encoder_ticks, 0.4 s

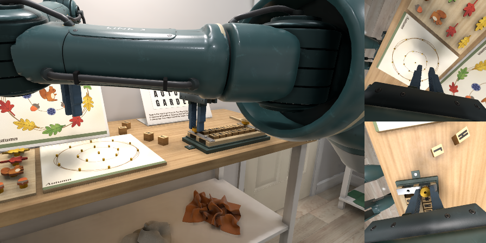R joints 108 -5 -105 79 -69 77 163, 415 107 54, 0 1 -100, 99 11 0, 24. L joints 93 67 -76 87 -88 106 -44, 461 423 119, -1 -2 -100, 91 42 -2, 18. Torso joints 277. Base. Camera -133 480 234, 83 -49 -25, -51 -86 2
3273,1986,848,2945,1267,2926,3901,24,3103,2816,1180,3042,1044,3258,1542,18,277,0,0,2048

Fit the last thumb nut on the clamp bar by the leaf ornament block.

3275,1986,846,2946,1269,2924,3928,0,3103,2816,1180,3042,1044,3258,1542,18,277,0,0,2048
